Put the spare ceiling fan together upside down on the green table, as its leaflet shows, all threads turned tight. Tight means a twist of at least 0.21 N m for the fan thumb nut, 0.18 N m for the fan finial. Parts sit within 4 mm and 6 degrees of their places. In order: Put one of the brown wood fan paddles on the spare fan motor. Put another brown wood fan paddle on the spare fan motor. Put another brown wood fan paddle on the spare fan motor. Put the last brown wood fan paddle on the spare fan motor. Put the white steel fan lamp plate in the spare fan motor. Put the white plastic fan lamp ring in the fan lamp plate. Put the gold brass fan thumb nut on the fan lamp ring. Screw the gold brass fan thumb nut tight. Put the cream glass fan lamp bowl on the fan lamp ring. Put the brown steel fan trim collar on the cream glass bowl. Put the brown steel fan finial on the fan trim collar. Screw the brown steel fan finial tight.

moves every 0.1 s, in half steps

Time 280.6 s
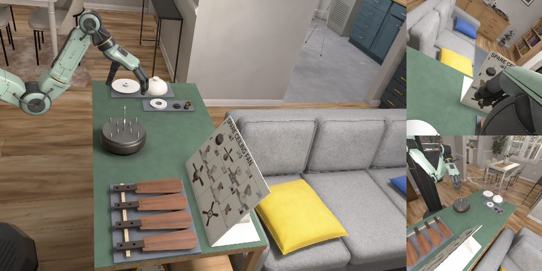C537 R455671540500600500600500496115t519487648i527625649m505626650r484626645e379683512

hold
B498500503
B494500510
B489500519
B484500529
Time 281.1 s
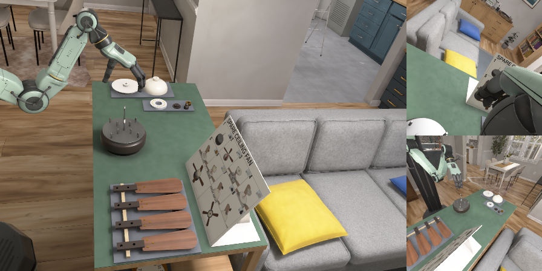C537 R449672546500600500600500500115t519487648i527625649m505626650r484626645e375683515

R495498503 B479499538
R495498503 B474499546
R497498503 B470499551
B467498556
B465498561
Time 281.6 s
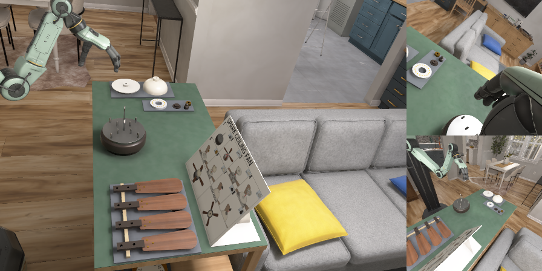C537 R416671576500600500598500520115t519487648i527625649m505626650r484626645e352683529

B463498562
R498500499 B463498563
B464498563
B465498561
B467498557
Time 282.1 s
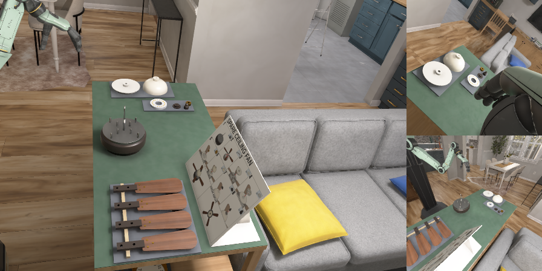C537 R369672602500600500591500542115t519487648i527625649m505626650r484626645e317683541

B469498552
B473499545
B478499537
R504500499 B483499530
B488499521
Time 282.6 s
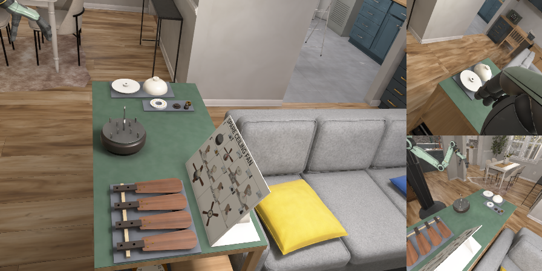C537 R336671612501600500583499555115t519487648i527625649m505626650r484626645e292683545

R504502499 B493500511
R506500498 B499500503
B506500499
B514500497
B522500496
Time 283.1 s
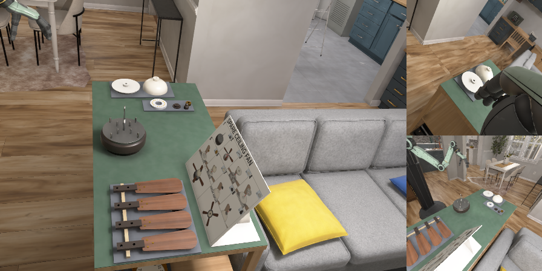C537 R339671613501600500583499556115t519487648i527625649m505626650r484626645e292683546

B530499495
B537499493
B543499493
B548499492
R501502501 B552499490
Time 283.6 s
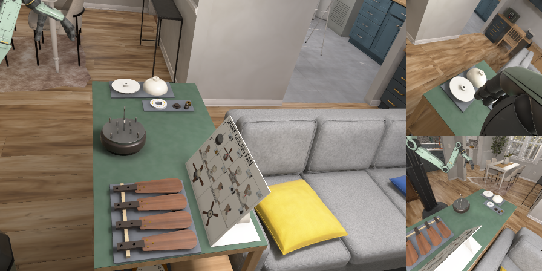C537 R363671622500600500585500553115t519487648i527625649m505626650r484626645e313683556

B556499489
B560499488
B561499488
B562499488
B562499487
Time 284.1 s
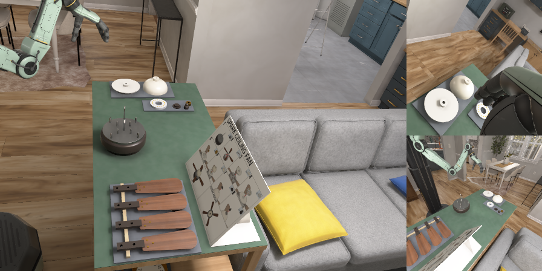C537 R399672634500600500587500549115t519487648i527625649m505626650r484626645e345683570

B561499487
B558499488
B555500489
B551500490
B546500489
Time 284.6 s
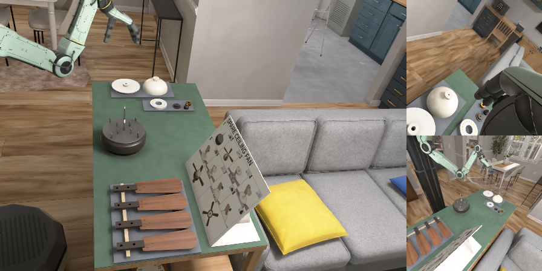C537 R433672643500600500590500545115t519487648i527625649m505626650r484626645e376683582

B540500490
B534500492
B527500494
B520500496
B512500497
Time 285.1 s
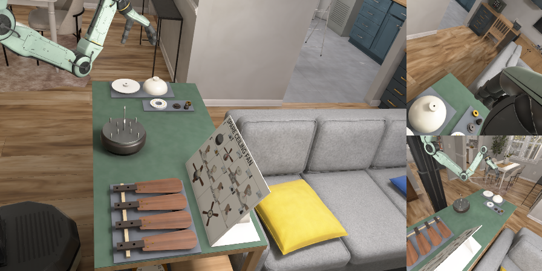C537 R449672647500600500590500543115t519487648i527625649m505626650r484626645e393683588

hold
hold
hold
hold
hold
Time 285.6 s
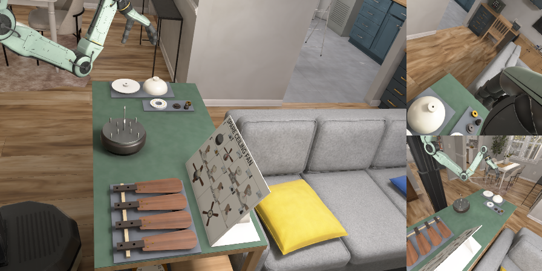C537 R450671647500600500591500542115t519487648i527625649m505626650r484626645e395683588

hold
hold
hold
E497501
E478505
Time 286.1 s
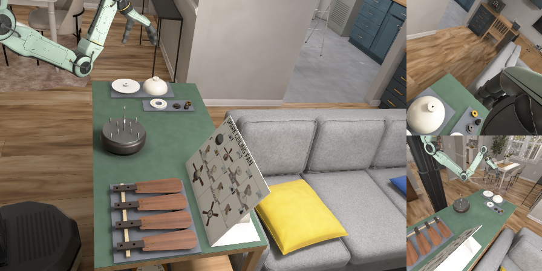C537 R450671647500600500591500542115t519487648i527625649m505626650r484626645e395683588

E448511
E419517
E405520
E412519
E439513
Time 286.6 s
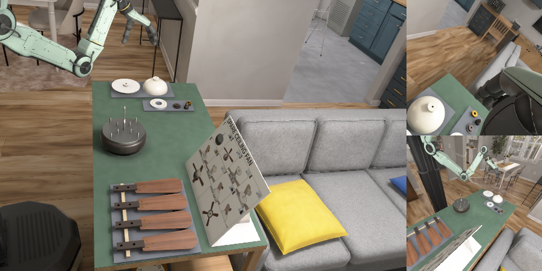C537 R450671647500600500591500542115t519487648i527625649m505626650r484626645e395683588

hold
hold
hold
hold
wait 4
Ri501500500m501500500r500482501
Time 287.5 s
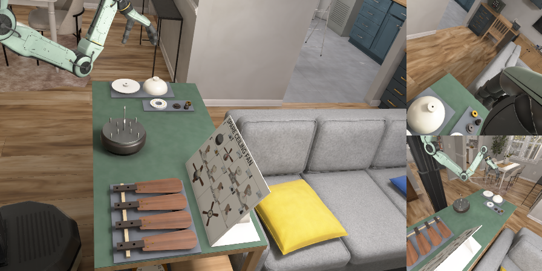C537 R450671647500600500591500542115t519487648i527625649m505626650r484626645e395683588

Ri503500500m502500500r500449490
Rm502500500r502427457
Rm502500500r503446438
Rr502478449
hold
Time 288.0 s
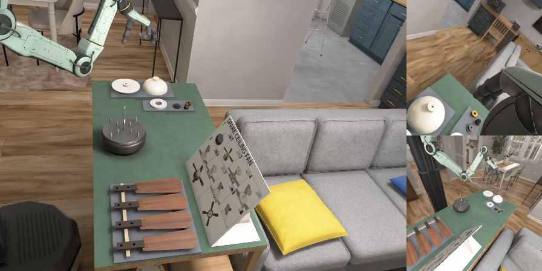C537 R450671647500600500591500542115t519487647i530625649m508626650r486548593e395683588

hold
Rr500500498
R500492500e500492500
R500476500e500476500
R500462500e500462500
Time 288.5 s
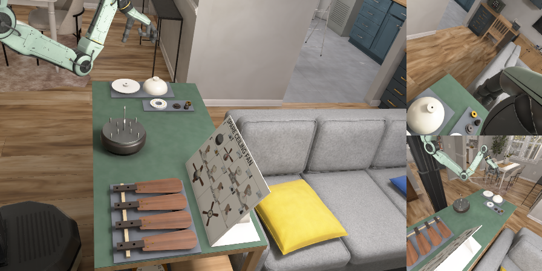C537 R450669647500600500591500542115t519487647i530625649m508626650r486548580e395680588

R500454498e500456500
R500456498e500456500
R500464500e498464498
R500482500e498480498
hold
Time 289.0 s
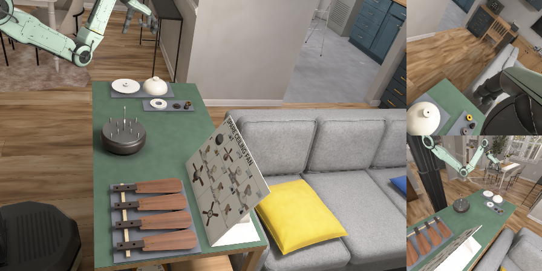C537 R450659647500600500591500542115t519487647i530625649m508626650r486548580e395670588

R500500500
hold
hold
R499498496500500498500i500499500
R502498470506494491500t500504501i500494501m500496500
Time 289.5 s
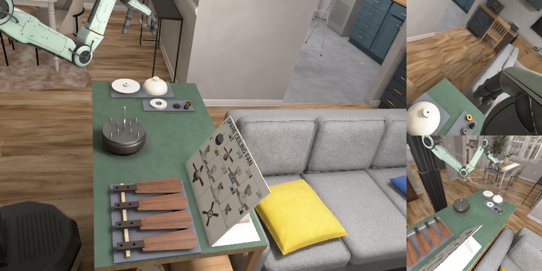C537 R450659647501600500591499542115t519487647i530625649m508626650r486548580e395671588

R506498440513488484500t500507501i501491501m500493500
R508500412516486481500t500509501i501489500m500490500
R507502397517484479500t500510500i500490500m500490500
R508504391515482477500t500510500i500490500m500489500
R508504393512482474500t500511500i500490500m500489500
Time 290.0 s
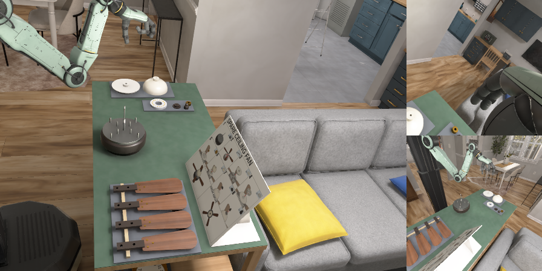C537 R453659624519597516581475553090t520501649i531609650m508612650r486548580e393687567

R510504394508484473500t500511500i500489500m500489500
R510504394506484473500t500511500i500489500m500489500
R510502394504484472500t500511500i500489500m500489500
R509502396500486471500t500510500i500489500m500489500
R511504400496486473500t500510500i500495500m500490500
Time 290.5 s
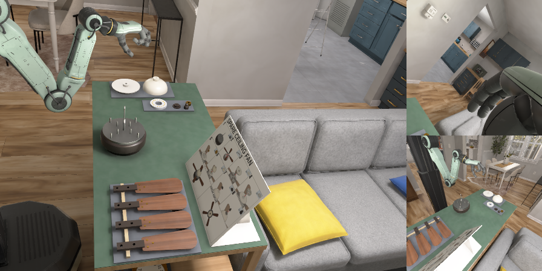C537 R456659596541587526562452562056t520518649i531591650m508594650r486548580e385700541

R510504404495488476500t500508500i500496500m500495500
R512502404492488482500t500502500m500496500
R515502401484488487500t500498500i500499500m500499500
R515502399480488490500t500504499i500497499m500496499r500500499
R513504399479488494500t500501500i500499500m500499500r501500500
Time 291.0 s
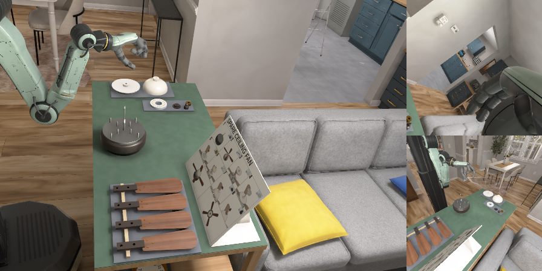C537 R460659568554581523544450574044t520523649i531586650m508587650r486548580e382703526

R513508399478490496500t500502500
R513514399478490496500i500501500
R515522401478488496500m500501500
R514530403478488497500
R514540405478490497500r499500500
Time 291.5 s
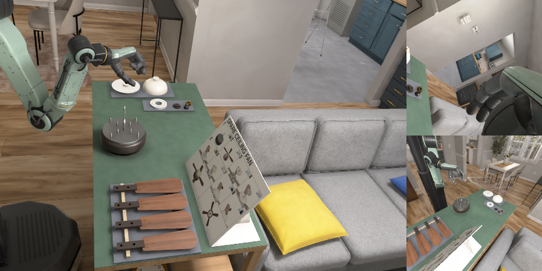C537 R463664540556581514532463587042t520525649i531586650m508587650r487548580e386701513

R515548409476490499500
R511556417476488499500
R510562420478488499500
R512568423478490499500
R512572425477490501500
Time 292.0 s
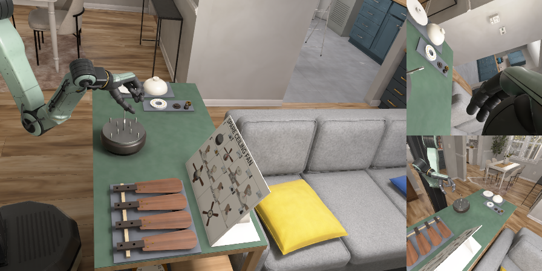C537 R467678518558582504522479595043t520525649i531586650m508587650r486548580e382702507

R515570426479490502500
R521564427479492502500
R526564426480492508500
R528564426483494515500
R532562427484494517500
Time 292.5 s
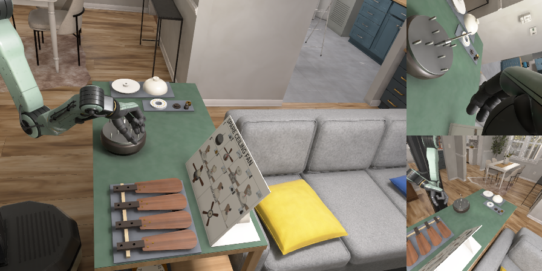C537 R472697497554584495513498599043t520525649i531586650m508587650r486548580e384700502

R532564427486492518500
R530564426488492520500
R529564428490492520500
R526562432492492521500
R519560437494492521500
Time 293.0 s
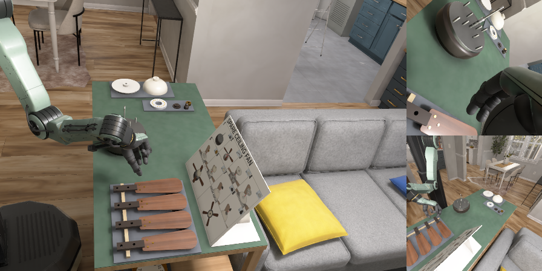C537 R480717475538592490502510599043t520525649i531586650m508587650r486548580e396692493

R511556445496490522500
R506550452497488522500
R503546458499488522500
R497540465502488521500
R494534472502490519500
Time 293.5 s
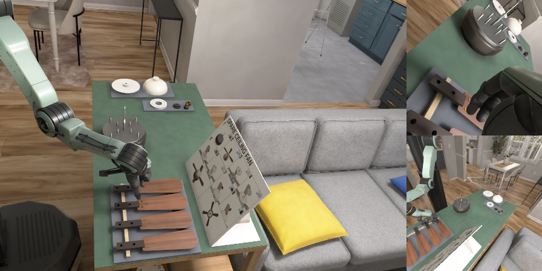C537 R481732462518598493488509599043t520525649i531586650m508587650r486548580e408680483

R491530476502490519500
R486528479505488517500
R482524486505488517500
R481520492507490518500
R487512495504494511500
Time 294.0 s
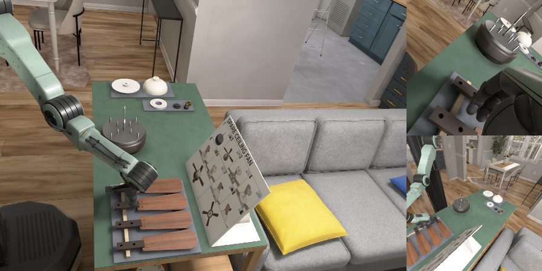C537 R477739458503600499477502597043t520525649i531586650m508587650r486548580e417667476

hold
hold
R500498502500500500500
hold
hold
